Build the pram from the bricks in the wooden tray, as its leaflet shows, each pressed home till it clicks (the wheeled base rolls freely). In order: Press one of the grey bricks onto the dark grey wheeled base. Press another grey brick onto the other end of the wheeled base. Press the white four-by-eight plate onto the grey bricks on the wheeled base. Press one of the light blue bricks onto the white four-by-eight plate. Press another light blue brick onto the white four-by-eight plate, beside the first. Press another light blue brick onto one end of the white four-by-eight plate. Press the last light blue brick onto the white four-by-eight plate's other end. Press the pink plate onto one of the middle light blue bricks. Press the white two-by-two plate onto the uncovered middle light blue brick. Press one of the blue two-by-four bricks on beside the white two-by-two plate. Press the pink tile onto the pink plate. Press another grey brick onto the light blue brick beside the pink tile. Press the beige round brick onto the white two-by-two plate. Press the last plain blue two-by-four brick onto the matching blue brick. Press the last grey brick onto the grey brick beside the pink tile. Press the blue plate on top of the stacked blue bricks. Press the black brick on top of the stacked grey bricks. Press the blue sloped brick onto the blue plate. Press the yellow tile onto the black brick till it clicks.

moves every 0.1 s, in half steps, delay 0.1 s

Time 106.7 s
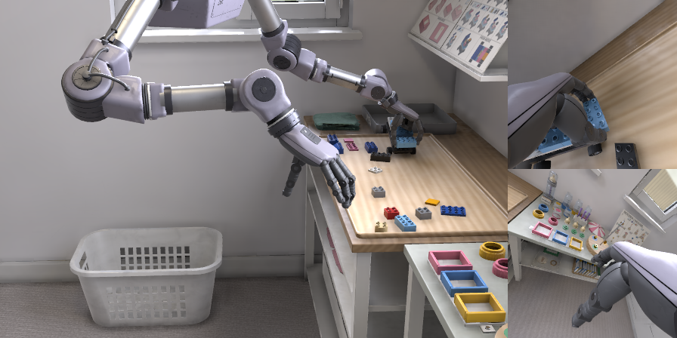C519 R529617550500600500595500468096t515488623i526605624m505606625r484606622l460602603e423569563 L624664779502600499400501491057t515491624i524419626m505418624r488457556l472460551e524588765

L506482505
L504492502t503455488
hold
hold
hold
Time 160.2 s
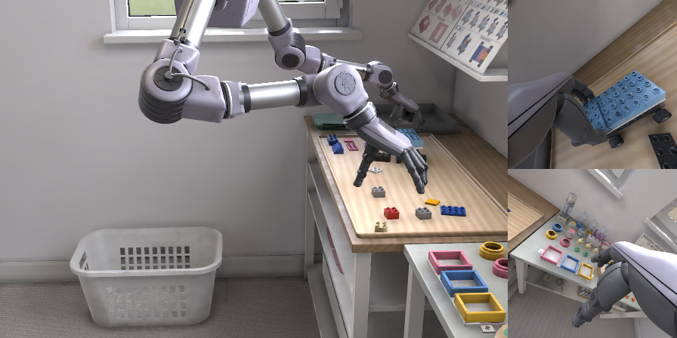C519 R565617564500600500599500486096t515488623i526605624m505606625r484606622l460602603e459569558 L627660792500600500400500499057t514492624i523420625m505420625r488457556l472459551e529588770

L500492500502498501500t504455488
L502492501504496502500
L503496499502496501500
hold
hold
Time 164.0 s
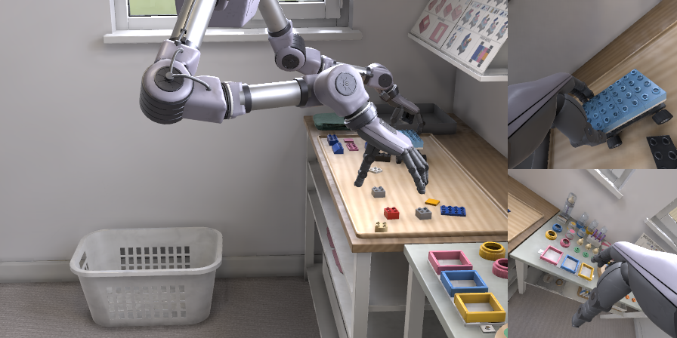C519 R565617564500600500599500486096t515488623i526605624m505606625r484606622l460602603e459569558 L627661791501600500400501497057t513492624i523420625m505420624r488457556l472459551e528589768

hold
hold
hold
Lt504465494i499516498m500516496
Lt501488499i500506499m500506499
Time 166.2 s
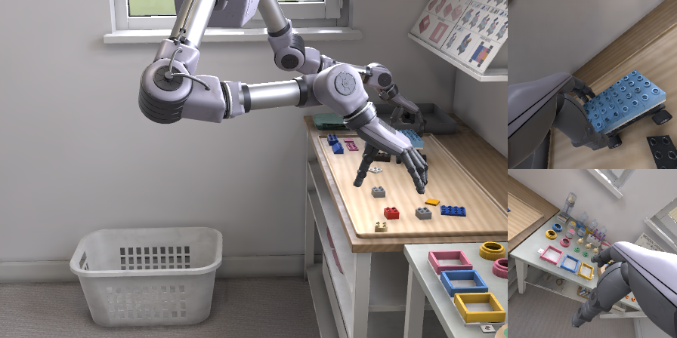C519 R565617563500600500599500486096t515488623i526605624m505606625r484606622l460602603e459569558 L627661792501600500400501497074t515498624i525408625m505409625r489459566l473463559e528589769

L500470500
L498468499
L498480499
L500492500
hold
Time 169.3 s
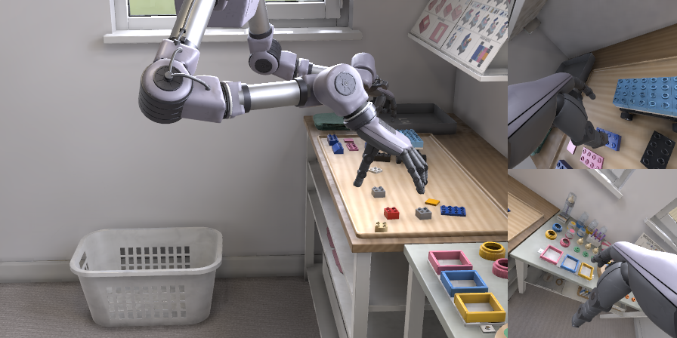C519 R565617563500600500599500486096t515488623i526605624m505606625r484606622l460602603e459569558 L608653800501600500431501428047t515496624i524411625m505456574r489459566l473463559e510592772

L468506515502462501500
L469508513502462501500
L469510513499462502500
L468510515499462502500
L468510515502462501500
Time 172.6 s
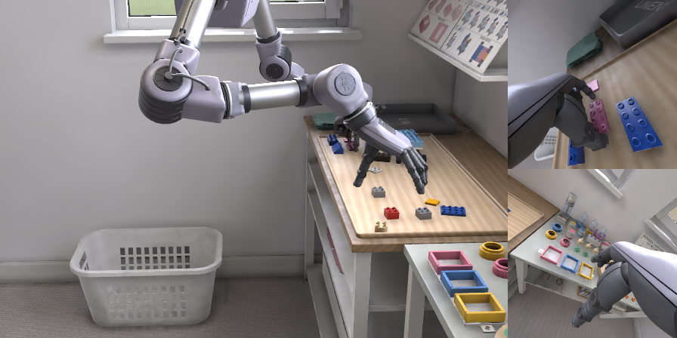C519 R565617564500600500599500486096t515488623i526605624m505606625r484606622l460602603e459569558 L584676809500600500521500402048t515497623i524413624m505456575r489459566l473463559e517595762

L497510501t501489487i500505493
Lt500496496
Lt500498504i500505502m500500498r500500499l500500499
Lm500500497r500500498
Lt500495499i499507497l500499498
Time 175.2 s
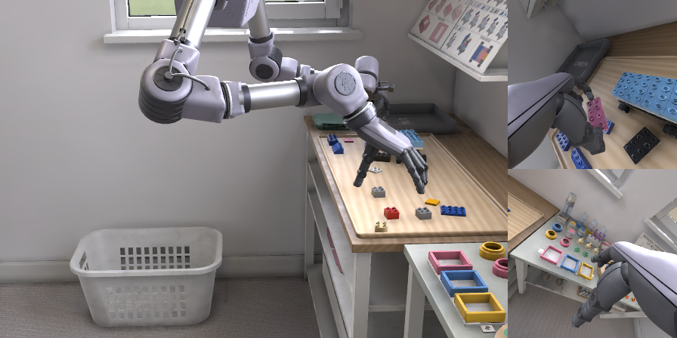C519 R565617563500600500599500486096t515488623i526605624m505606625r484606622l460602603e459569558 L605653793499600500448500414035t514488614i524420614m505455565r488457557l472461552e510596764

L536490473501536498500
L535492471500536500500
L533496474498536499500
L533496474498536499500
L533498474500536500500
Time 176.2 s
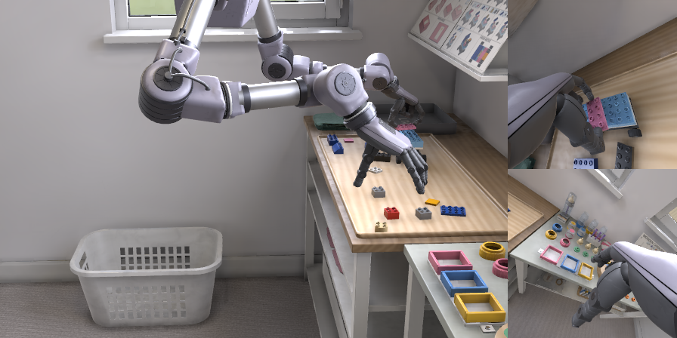C519 R565617564500600500599500486096t515488623i526605624m505606625r484606622l460602603e459569558 L623651779499600500406499467035t514487614i524420614m505455563r488457556l472460551e520595761

L519522485500520500500
L509516491500512500500
L503506499
hold
hold
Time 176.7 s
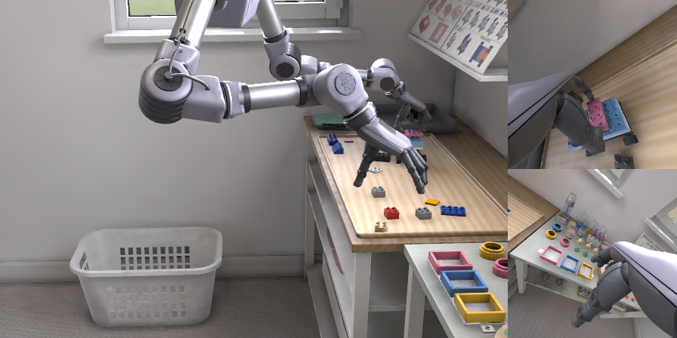C519 R565617563500600500599500486096t515488623i526605624m505606625r484606622l460602603e459569558 L628655775499600500401499483035t514487614i524420614m505455563r488457556l472460550e525594759

hold
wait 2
L495504506496500500500
L490508511491502500500
L491506509493502501500
hold
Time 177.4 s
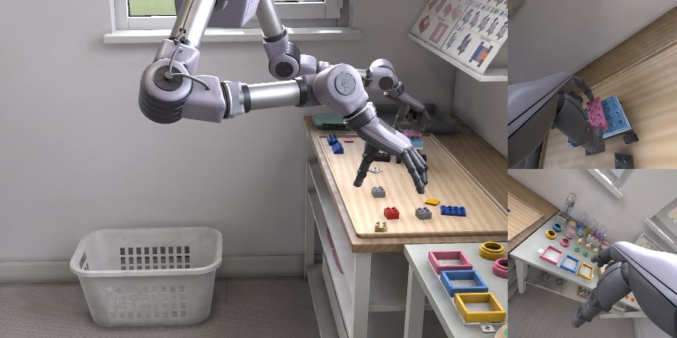C519 R565617563500600500599500486096t515488623i526605624m505606625r484606622l460602603e459569558 L627656776499600497401499483035t514487614i524420614m505455563r488457556l472460550e524594761

L500504500
L500506500
L500506500
L500506500
L498512499
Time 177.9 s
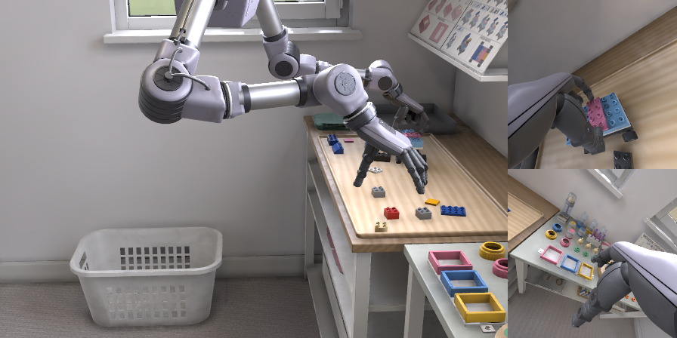C519 R565617563500600500599500486096t515488623i526605624m505606625r484606622l460602603e459569558 L626657777499600496401498484035t514488614i524420614m505455563r488457556l472460550e524593762

L493520496499500502500
L489526495
L485534495
L481540493500498504500
L479540494
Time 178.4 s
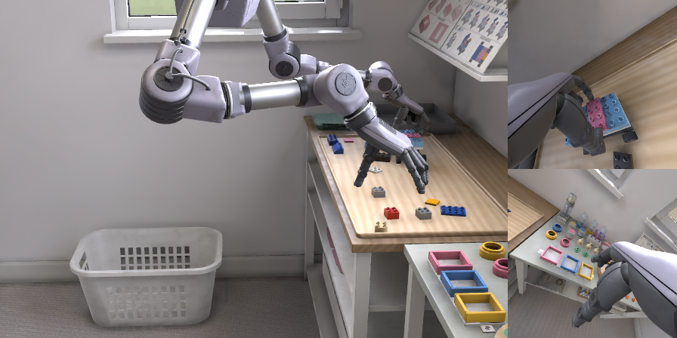C519 R565617564500600500599500486096t515488623i526605624m505606625r484606622l460602603e459569558 L627658776500600496401499484036t514489613i524421613m505455563r488457556l472460550e524594761

L479542494499500506500
L480538495t502477497i498519495
L487520498499498502500t502478497
L496502500500498500500t502479497i499518496
L499498502t502480497
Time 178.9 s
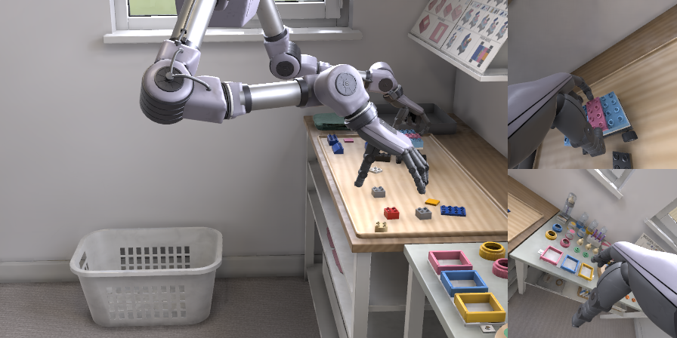C519 R565617564500600500599500486096t515488623i526605624m505606625r484606622l460602603e459569558 L626658776499600495401498484036t514489612i524420612m505455563r488457556l472460550e524594761

hold
Lt503478496i499521494
Lt503478495
hold
hold
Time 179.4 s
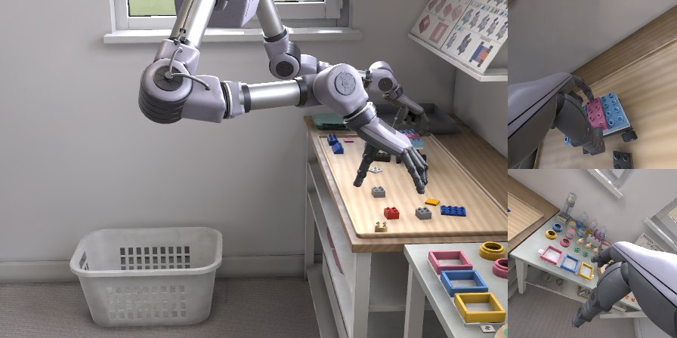C519 R565617564500600500599500486096t515488623i526605624m505606625r484606622l460602603e459569558 L626658777499600496401498483035t514488614i524420613m505455563r488457556l472460550e524593761

Lt502483497i499516496
Lt501494499i500506499
L500500500t500500501i500500501
Lt500501501i500499501
Lt500502502i500498502
Lt500502503i500498503
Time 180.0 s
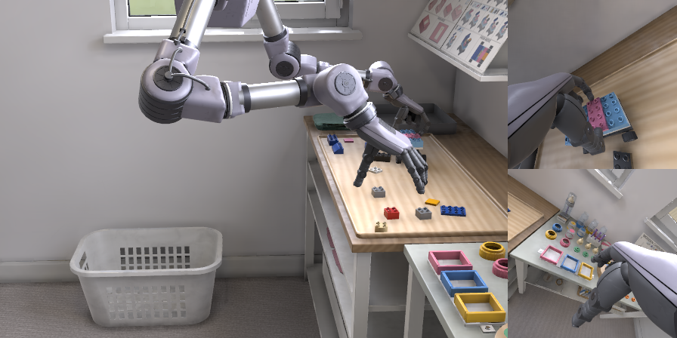C519 R565617563500600500599500486096t515488623i526605624m505606625r484606622l460602603e459569558 L626658777499600496401498483037t514489615i524419615m505455563r488457556l472460550e524593761

hold
L500500500t500501502i500499502
L500498500
L500498500
L500494500i500501499
L500478500
L500464500t501500499i500499500m500501503r500501503l500501503
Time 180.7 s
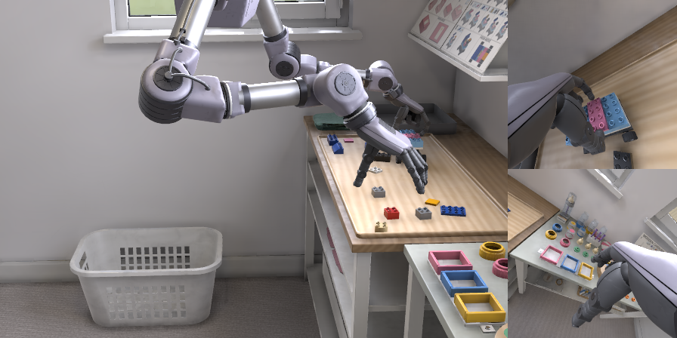C519 R565617563500600500599500486096t515488623i526605624m505606625r484606622l460602603e459569558 L626657777499600496401498483039t514491618i524418618m505455563r488457556l472460550e524593762

L500474500m500501507r500501505l500501504
Lt501500499m500502507r500501505l500501504
Lm500500506r500501505l500501505
Lm500500505r500501505l500501504
Lr500501504l500501504
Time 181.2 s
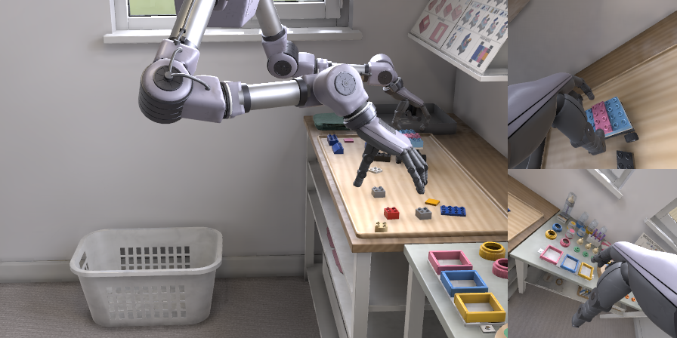C519 R565617563500600500599500486096t515488623i526605624m505606625r484606622l460602603e459569558 L626652777499600496401498483039t515491617i524417618m505457571r488458562l473461555e523593763

hold
L492496494500494500500t501497495i500503495r500501501
L480490483500486500500t501493492i500507492
L463492470502476501500t500491493i499509493
L455498461503468499500t500495496i500504497
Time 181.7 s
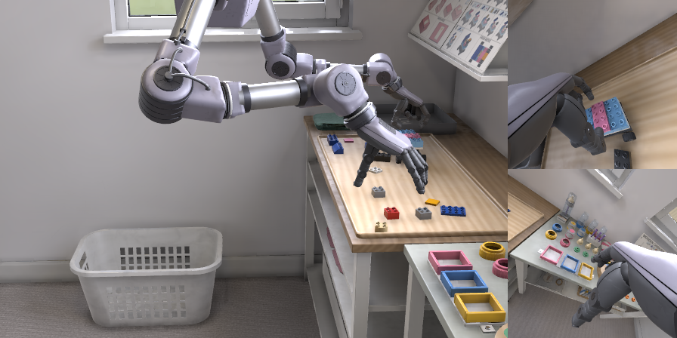C519 R565617564500600500599500486096t515488623i526605624m505606625r484606622l460602603e459569558 L624651775499600496402498478033t516487612i524421613m505457574r489460566l473462559e520594762

L451506455503466499500t500497499i500504500
L448510456502466501500t500497500i500501500
L448514456502464501500t500496499i500503499m500500499r500500499
L450518457502464501500t500499500i500502500m500500501r500500501
L451520455502464501500i500501500m500500501r500500501
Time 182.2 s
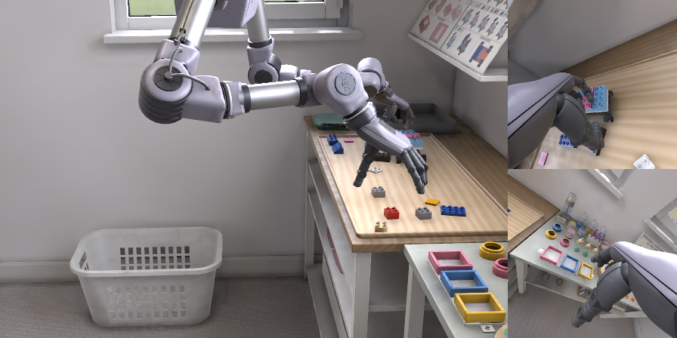C519 R565617564500600500599500486096t515488623i526605624m505606625r484606622l460602603e459569558 L611652764500600497414499449023t515480608i523427610m505457574r489460566l473462559e508600750

L448524456502464501500t500498500i500503499m500500499r500500499l500500499
L450530457504466502500t500499500i500501500m500499500r500500499l500500501
L452540458504468502500t500498500i500503500m500500499l500500499
L464542466502474501500t500500501i500499501m500500501r500500501l500500501
L477540479500484500500t500501500
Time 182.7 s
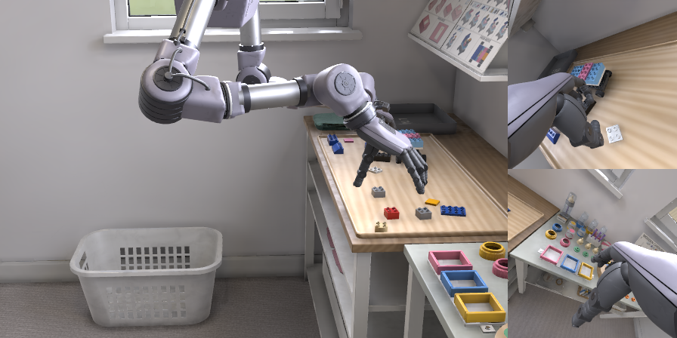C519 R565617563500600500599500486096t515488623i526605624m505606625r484606622l460602603e459569558 L598660752501600500435500424020t516478608i523430609m505456574r489460565l473462559e500603733

L488528492500492500500t500501500
hold
hold
hold
hold
hold
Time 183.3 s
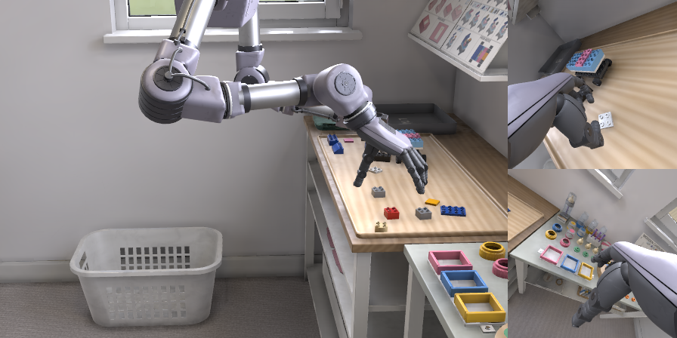C519 R565617563500600500599500486096t515488623i526605624m505606625r484606622l460602603e459569558 L595666749500600500441500419021t515479609i523429610m505457574r489460566l473462560e499603729

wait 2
L501514503499502502500
L500530504
L500544504500502500500
L499548502
L500540500
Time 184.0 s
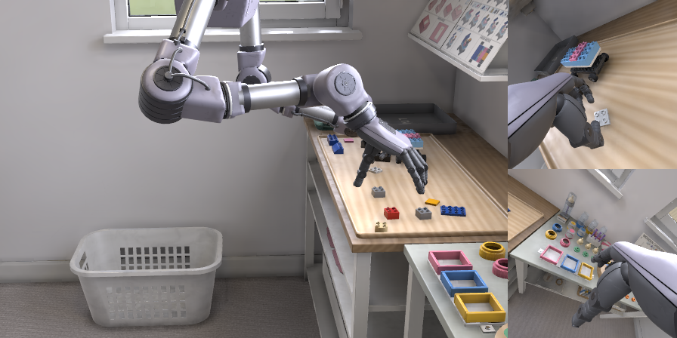C519 R565617563500600500599500486096t515488623i526605624m505606625r484606622l460602603e459569558 L594673750500600500440500420021t515479609i523429610m505456574r489460566l473462560e500603730

L500530500
L500516500
hold
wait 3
Lt500496500i500504500
Lt500495500i500505500
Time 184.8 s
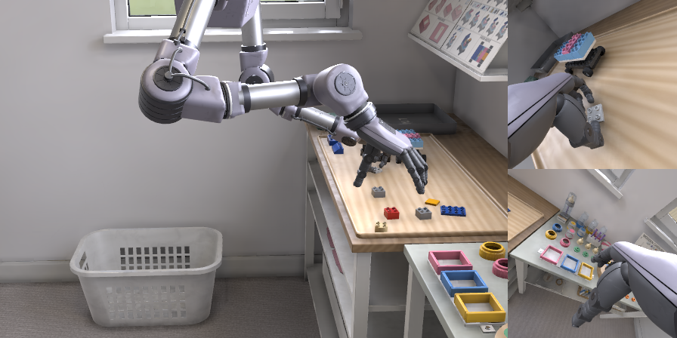C519 R565617563500600500599500486096t515488623i526605624m505606625r484606622l460602603e459569558 L595678750500600500440500420021t515479609i523429610m505456574r489460566l473462560e503603730

Li500505500
Li500505500
Lt500499500i500505500
Lt500499500i500505500
Lt500497500i500505500
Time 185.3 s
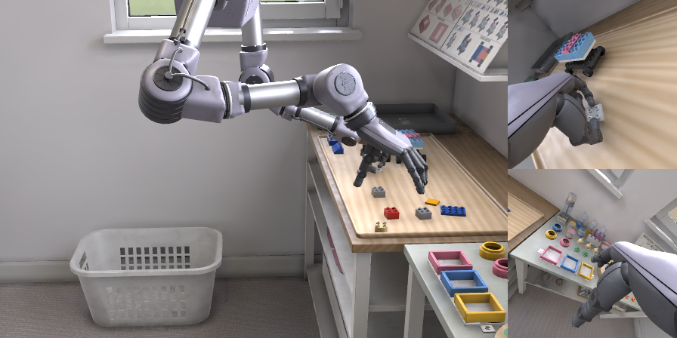C519 R565617563500600500599500486096t515488623i526605624m505606625r484606622l460602603e459569558 L594678750500600500440500420011t516473609i522437610m505456574r489460566l473462560e502603730

Lt500496500i500505500
Lt500496500i500505500
Lt500500499i500501499
Lt501497498i500503497m500500499r500500499l500500499
Lt501495497i500505496m500500497r500500497l500500497
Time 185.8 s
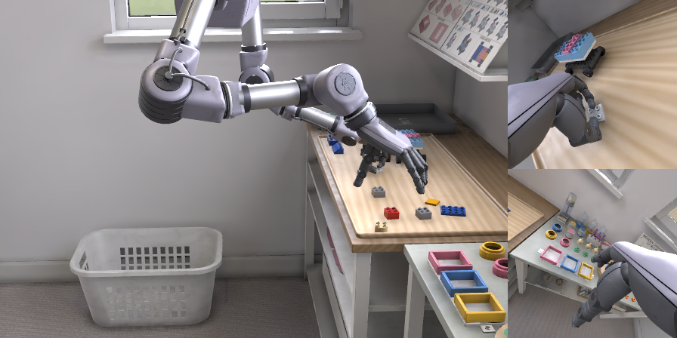C519 R565617563500600500599500486096t515488623i526605624m505606625r484606622l460602603e459569558 L595678750500600500440500420008t515472609i522441610m505456574r489460566l473462560e502603730

hold
Lt501494498i500506498m500500497r500500497l500500497
Lm500500497r500500497l500500498
Lm500500497r500500497l500500498
hold
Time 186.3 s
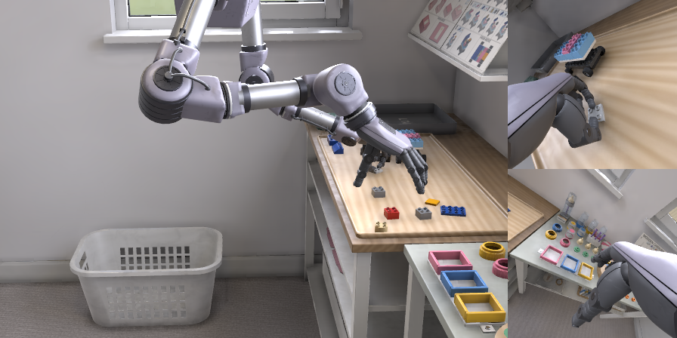C519 R565617563500600500599500486096t515488623i526605624m505606625r484606622l460602603e459569558 L594678750500600500440500420008t515472609i522442610m505456570r489460562l473462556e502603730

L500496500m500500497r500499497l500500498
L500488500
L502476501t502493498i500506497m500500497r500499497l500499498
L503460504500502500500
L511446514500508500500m500500497r500499498l500499498
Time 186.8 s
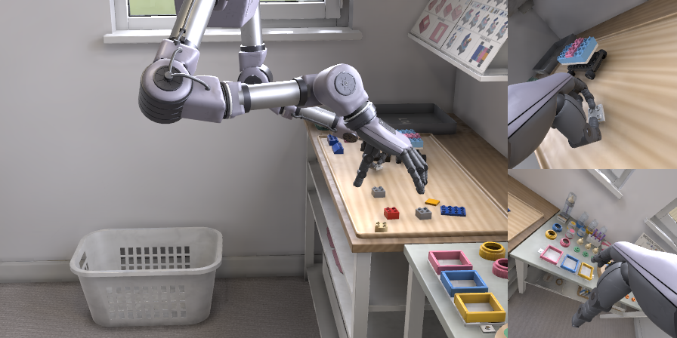C519 R565617563500600500599500486096t515488623i526605624m505606625r484606622l460602603e459569558 L595674750500600500440500420008t515472609i522442610m505456566r488459557l473462553e502603730

L526432529500514500500
L541428543500522500500
L552434556500530500500m500499499r500499499l500499499
L555446564502534501500
L562456567500536500500
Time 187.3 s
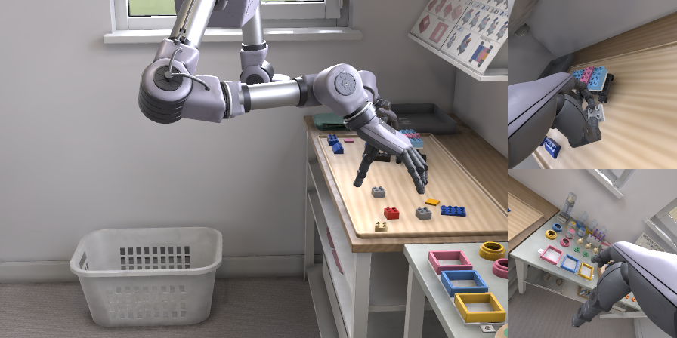C519 R565617563500600500599500486096t515488623i526605624m505606625r484606622l460602603e459569558 L604657761500600500425500433008t515472609i522442610m505456563r488458556l472460551e503602740

L560470567499534502500
L563478570500536500500
L562488567500536500500
L558500563500534500500
L546510550499526497500
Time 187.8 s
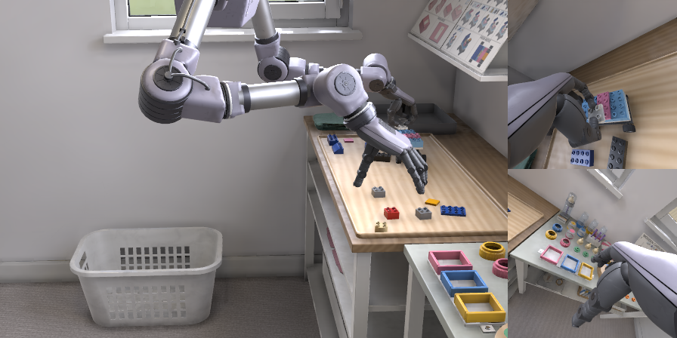C519 R565617564500600500599500486096t515488623i526605624m505606625r484606622l460602603e459569558 L621651779499600500408499461008t515471609i522442610m505455563r488457555l472460551e516596760

L529520535499518497500
L513520518
L504510504500502500500
hold
hold
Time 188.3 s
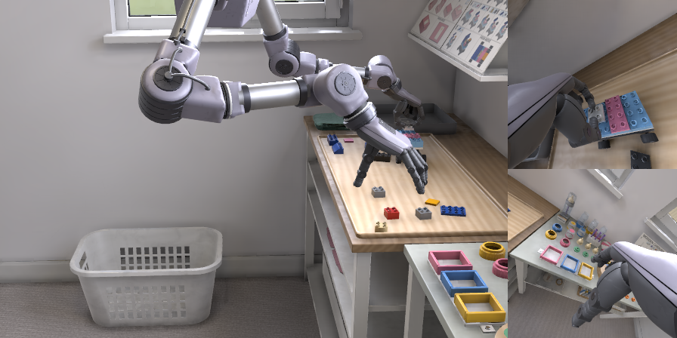C519 R565617563500600500599500486096t515488623i526605624m505606625r484606622l460602603e459569558 L627654785500600499404500472008t515472609i522442610m505455563r488457555l472460551e524592764

hold
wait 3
L499506502
L499510502498502499500
L499512502
L501510503
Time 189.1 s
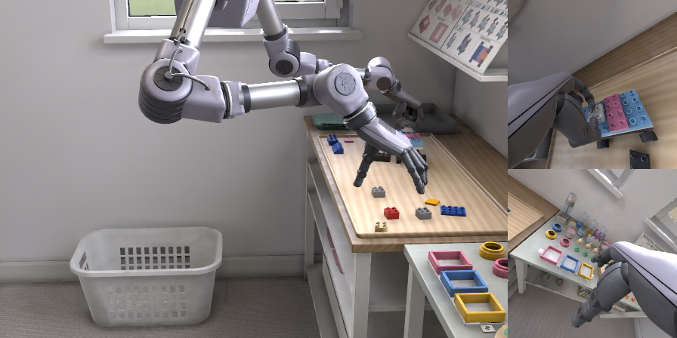C519 R565617563500600500599500486096t515488623i526605624m505606625r484606622l460602603e459569558 L626656785500600499404500473008t515472609i522442610m505455563r488457555l472460551e524592764

L500508500
L501508498
hold
L502502496
hold
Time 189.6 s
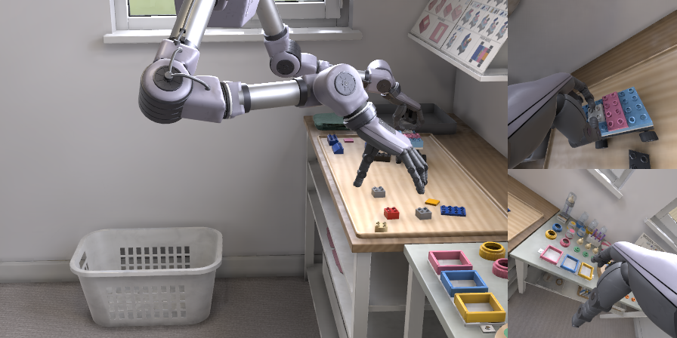C519 R565617563500600500599500486096t515488623i526605624m505606625r484606622l460602603e459569558 L626658785500600499404500473008t515472609i522442610m505455563r488457555l472460551e525592763

L499504497
L500506500
L500508500499500502500
L496514498
L493520496
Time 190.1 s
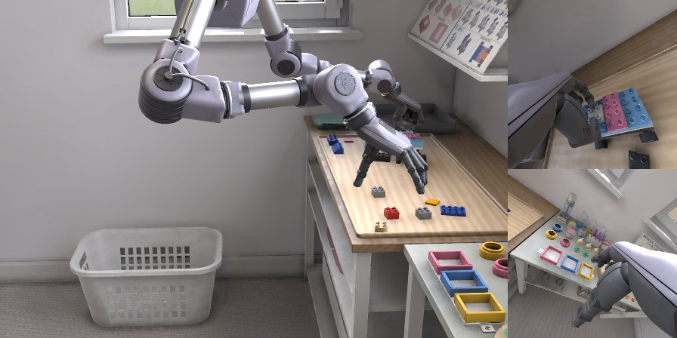C519 R565617564500600500599500486096t515488623i526605624m505606625r484606622l460602603e459569558 L627658785500600499404499473008t515472608i522442610m505455563r488457555l472460551e525592763

L489528495499500502500
L486534493
L486534493
L488530494
L493520496
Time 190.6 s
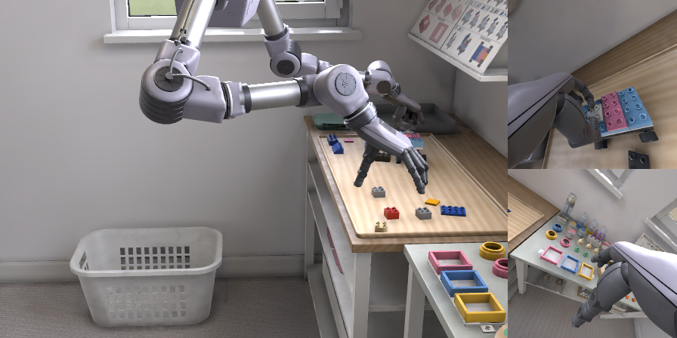C519 R565617564500600500599500486096t515488623i526605624m505606625r484606622l460602603e459569558 L627658785500600499404500473008t515472607i522441608m505455563r488457555l472460551e525593763

L498508499
L500506500
hold
hold
hold
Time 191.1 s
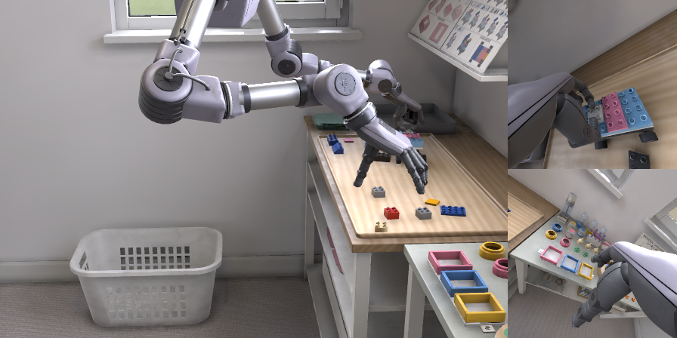C519 R565617564500600500599500486096t515488623i526605624m505606625r484606622l460602603e459569558 L627658785499600498404499473008t515472608i522442609m505455563r488457555l472460551e526592763

hold
L498500499
L498494499
L500492500500498500500
L501492503500496500500
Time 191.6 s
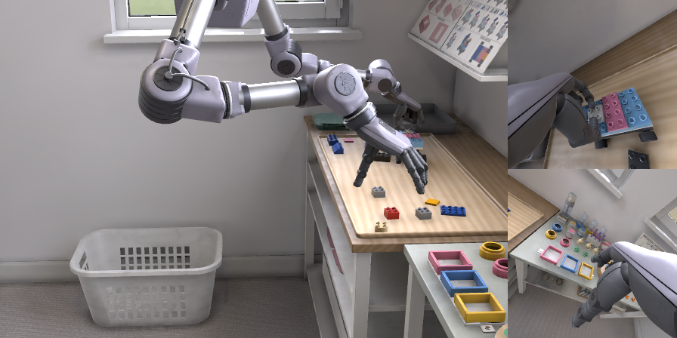C519 R565617563500600500599500486096t515488623i526605624m505606625r484606622l460602603e459569558 L627657785499600498404499473008t515472609i522442610m505455563r488457555l472460551e526592763

hold
hold
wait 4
L500496500498500499500
L498494499497500501500
L497500501
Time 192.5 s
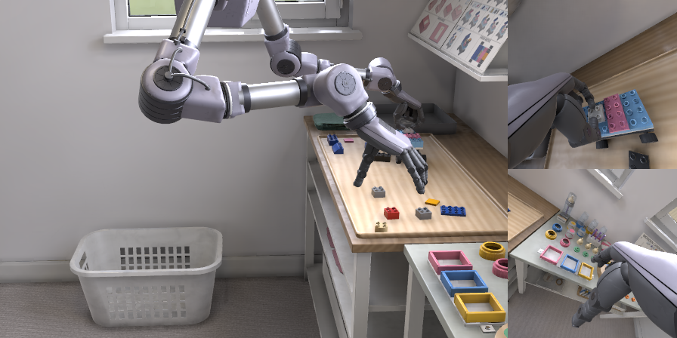C519 R565617563500600500599500486096t515488623i526605624m505606625r484606622l460602603e459569558 L627656785499600497404499471008t515472609i522442610m505455563r488457555l472460551e525592764

L500508500
L500510500
L500508500
L501506498
L500502496
